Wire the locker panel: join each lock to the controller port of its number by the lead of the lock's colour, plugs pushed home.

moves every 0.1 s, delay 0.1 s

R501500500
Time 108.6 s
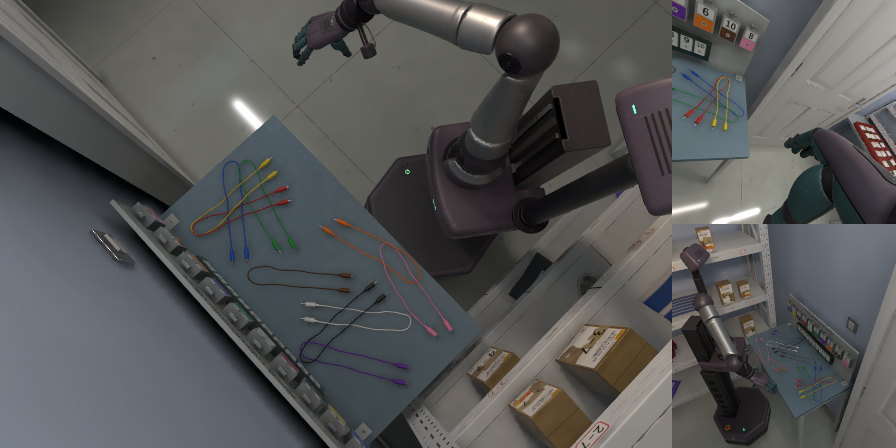C581 R494794398500600500401500486096t515488623i521606624m504606625r487607622l472604602e580700356

B500499504
B499498514
B498496527
B496494541
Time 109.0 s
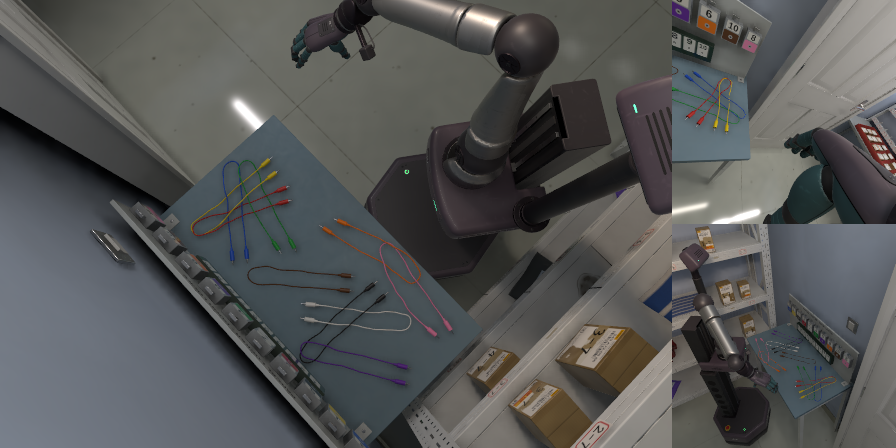C581 R492794395500600500402500482096t515488623i521606624m504606625r487607622l472604602e579700356

B496492552
B495490562
R500499500 B495489569
B494488575
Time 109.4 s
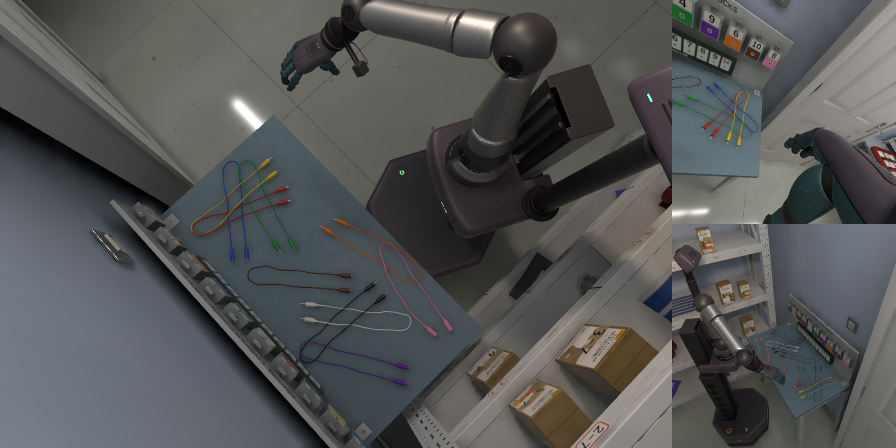C581 R485794380500600500406500465096t515488623i521606624m504606625r487607622l472604602e578700357

B495488577
B495488576
B495488573
B495489567
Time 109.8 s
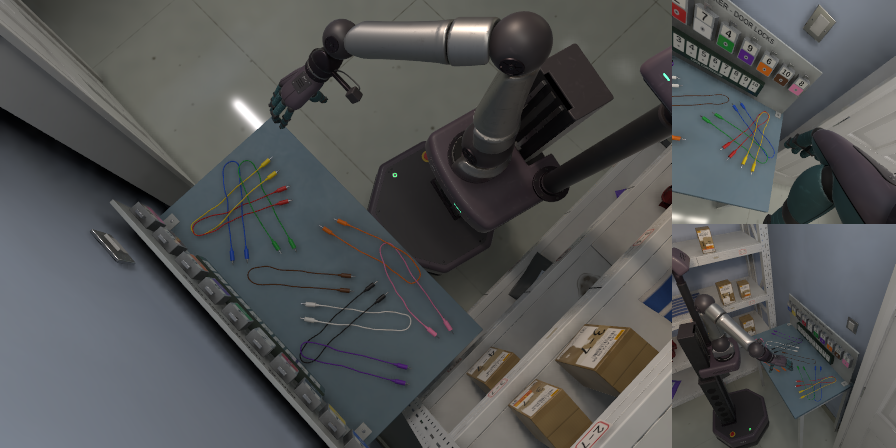C581 R481794359500600500416500445096t515488623i521606624m504606625r487607622l472604602e576700357

B495491559
B496493549
B497494537
B498496523
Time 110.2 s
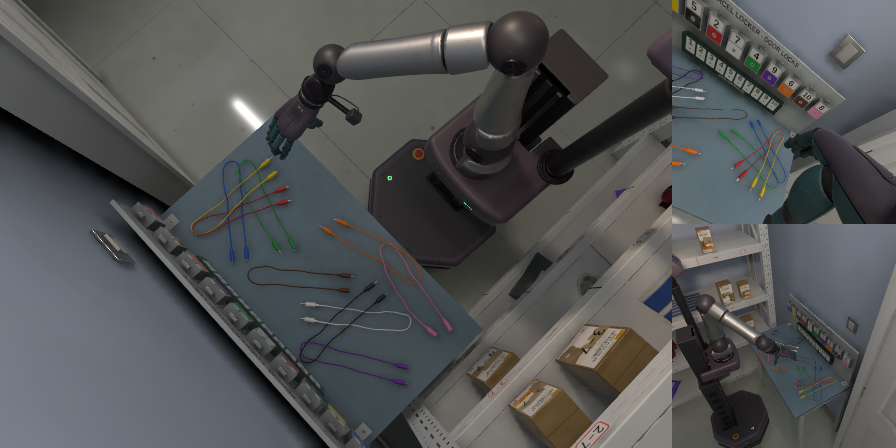C581 R480794345500600500426500433096t515488623i521606624m504606625r487607622l472604602e575700357

B499499509
hold
hold
hold
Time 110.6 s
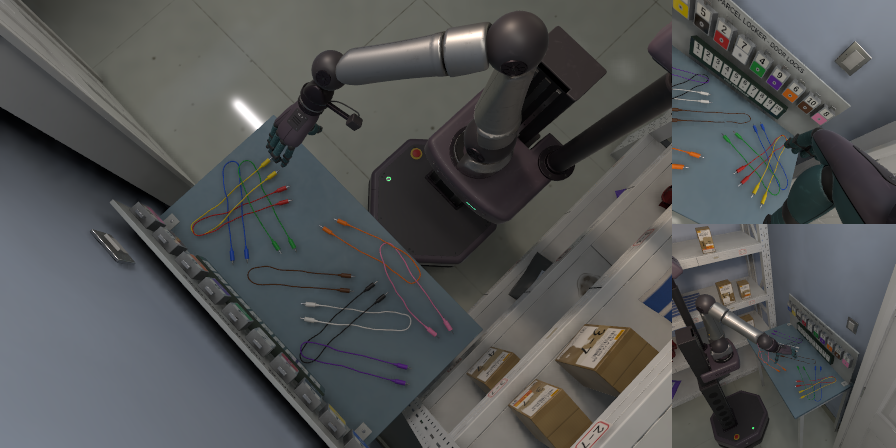C581 R481794343500600500427500432096t515488623i521606624m504606625r487607622l472604602e575700357

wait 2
Ri499500500m500493500r500499500
Ri497500500m500467494r500480501l501492504
Ri495500500m501445473r501448487l503463506
Ri495500500m502449457r502437457l507439486
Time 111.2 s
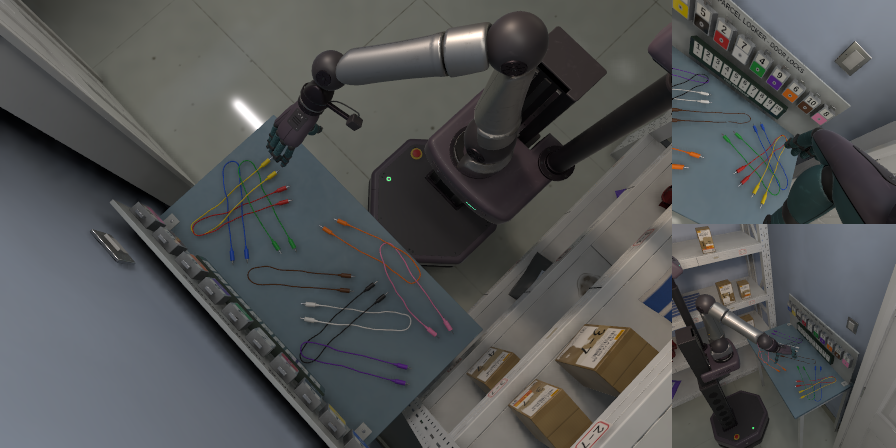C581 R481794343500600500427500432092t515488623i519606624m504584623r487594623l472599605e575700357

Rm502472461r502458447l506446460
Rm501491478r502486461l505473456
Rm500497491r501499487l501496474
Rm500499494r500500498l500500491
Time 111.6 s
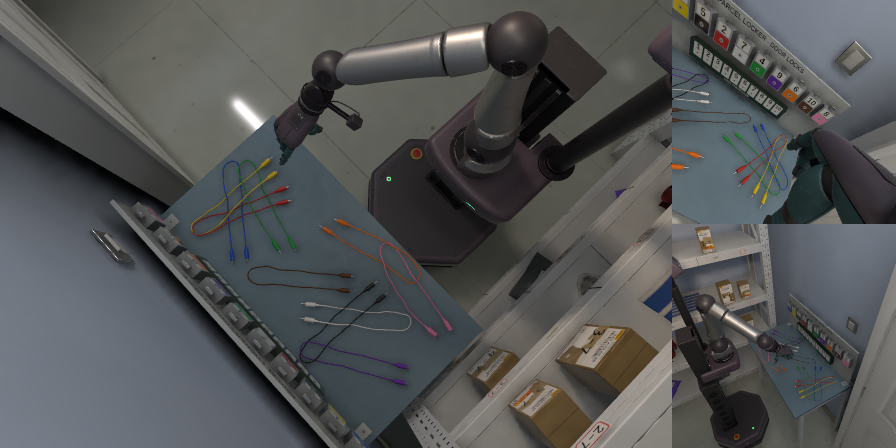C581 R481794343500600500427500432071t515488623i515605624m506544579r490540570l479538567e575700357

Rm500500496r500500498
Rr500500498l500500498
Rr500500498l501500498
Rr500500498
R500502498500501500500l500500498
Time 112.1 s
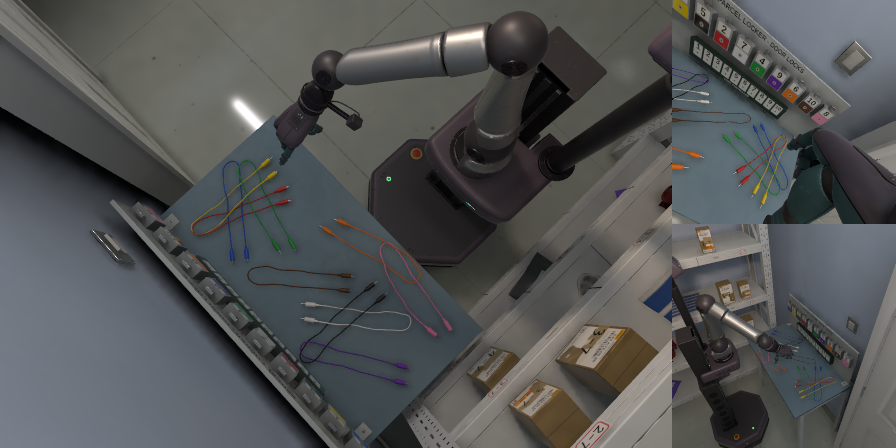C581 R481794343500600500427500432071t515488623i515605624m506543574r490540567l479538562e575700357

R498506493499503499500
R495513485497505499500
R492521476495509498500l500501499
R491529466494512498500
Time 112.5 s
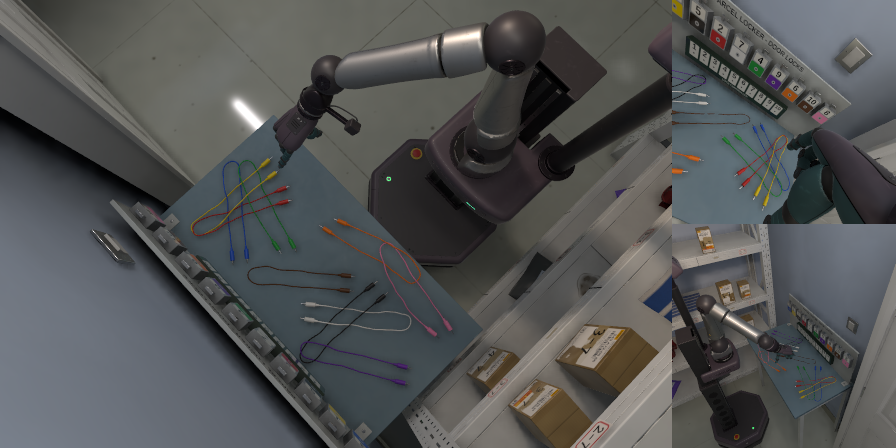C581 R479797339501600498424499436071t515488623i515605624m506543574r490540566l479539560e573701358

R492537456493515497500e473508510
R494542447491518496500e468510510
R498546440490520496500e463513510
R503548435488522495500e458515506
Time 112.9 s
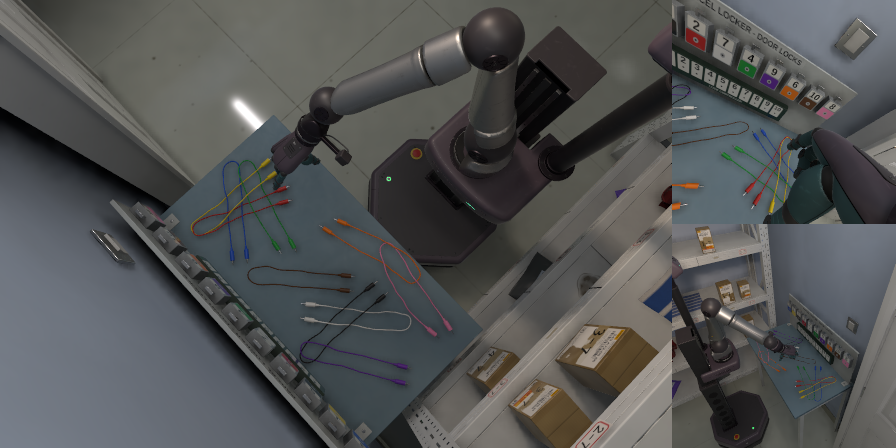C581 R477810324504599489413498450071t515488623i515605624m506543574r490540566l479539559e564703361

R510549431487523496500e455518503
R517547430487524496500e453520499
R524545432487524496500e452523495
R530540436487523496500e453524491
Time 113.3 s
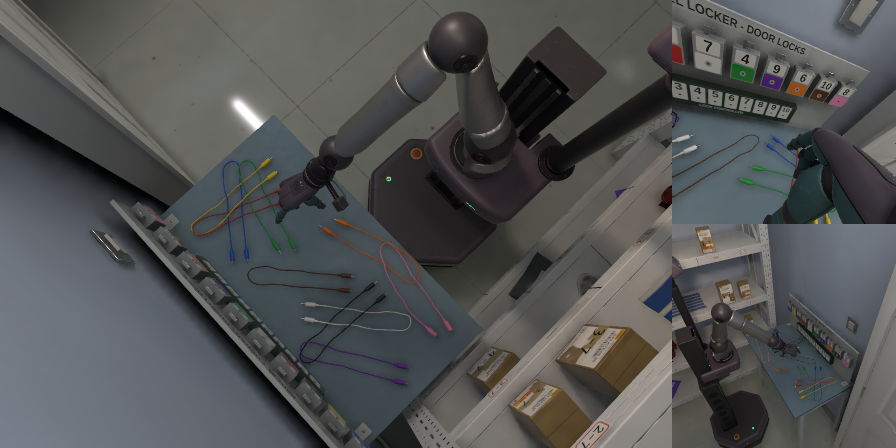C581 R481825302505596474404498473071t515488623i515605624m506543574r490540566l479539559e550709361

R534534441486522497500e455525487
R537528447486520498500e459525484
R538523455486518498500e463525482
R537518463488515499500e467523481
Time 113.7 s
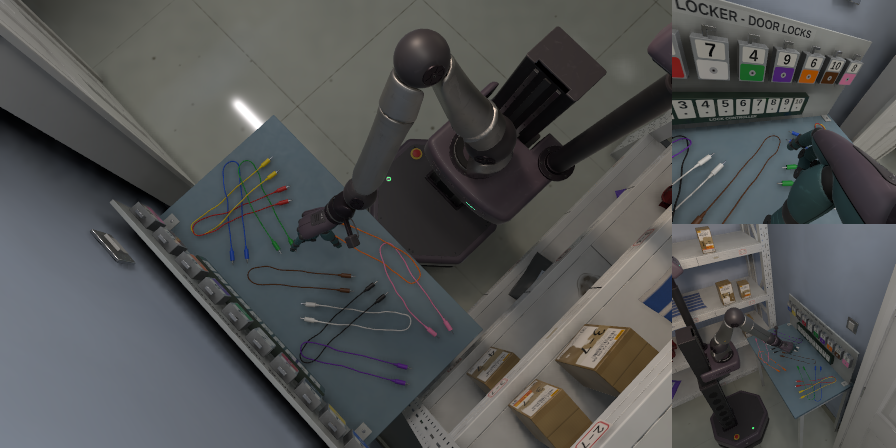C581 R491834284501592460400499496071t515488623i515605624m506543574r490540566l479539559e536717356

R533513471489513499500e473520482
R528509478491511500500
R522506485493508500500
R516504491495505500500
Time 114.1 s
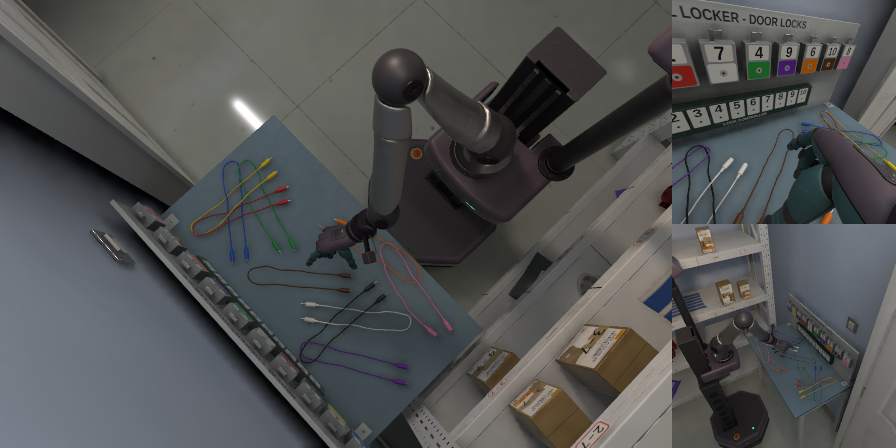C581 R500838276495587451400500509071t515488623i515605624m506543574r490540566l479539559e529723351

hold
hold
hold
hold
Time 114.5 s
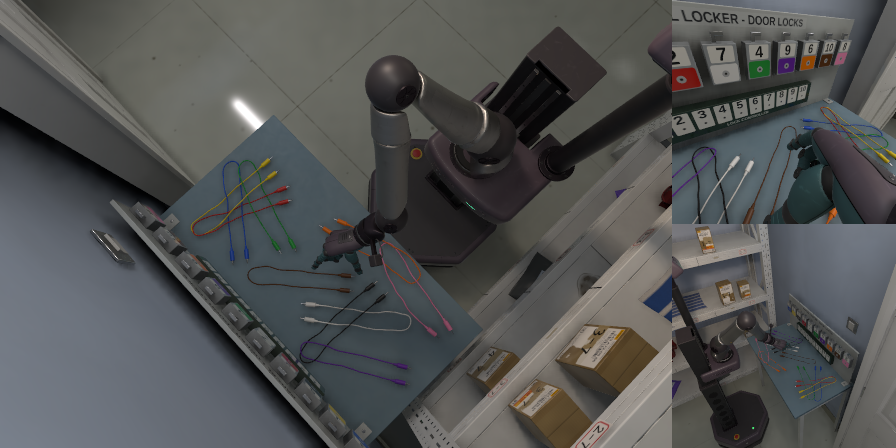C581 R502839274494586449401500511071t515488623i515605624m506543574r490540566l479539559e527724350

hold
hold
hold
R501499501
hold
hold
hold
R501499501
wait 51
R500502501500494500500t500508502i500486502
R500504501500488500500t500512501i500483498
R499508500500481500500t500511501i500485496
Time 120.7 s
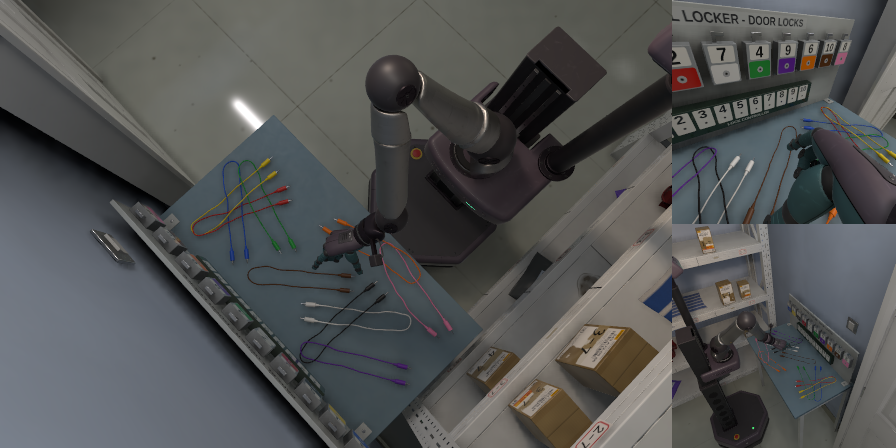C581 R502839274496586449400500508063t515492624i515597625m506543574r490540566l479539559e527724352

R499510500500475500500t500510498i500487485
R499512499500471500500t500509493i501488485
R499513500500468500500t500512486i501490489
R500513500500467500500t500511485i501490496
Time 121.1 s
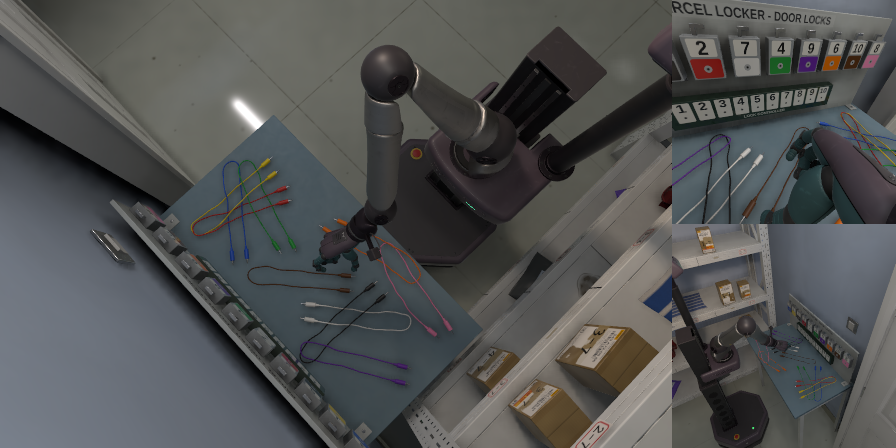C581 R502842274509586449402500482038t516507621i516577610m506543574r490540566l479539559e524729361

R499513500500466500500t501512488i501490499
R499513500500466500500t501512494i501489499
R499514500500466500500t501510498i501495500
R499514500500466500500t501510499i500496500
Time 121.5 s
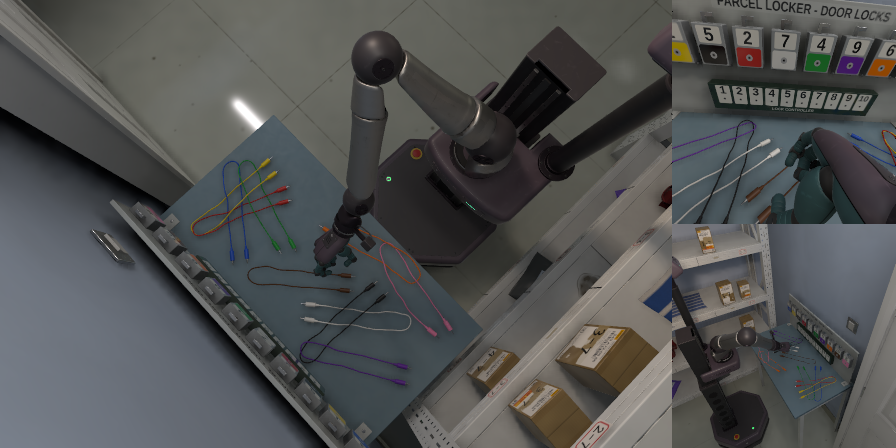C581 R502846273527586456414500448018t517522607i517566608m506543574r490540566l479539559e520740372

R499514500500467500500t501507500
R499514499500467500500t500501500i500496499
R499514499500467500500t500506497i502488494m500501498r500501498l500500498
R500516499499466500500t500501500i500499500m500501500r500501500l501500500
